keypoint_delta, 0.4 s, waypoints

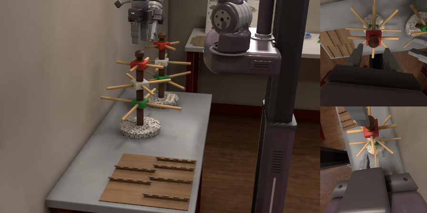R -45 389 1713, -15 82 -55, -97 -1 26, 28. L -74 368 1597, 0 100 0, 47 0 88, 56. Base. Camera 763, 0 38 93, 100 -1 0

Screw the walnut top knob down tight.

R502488506500500500500500500 L499499500500501499501501499 B500500500
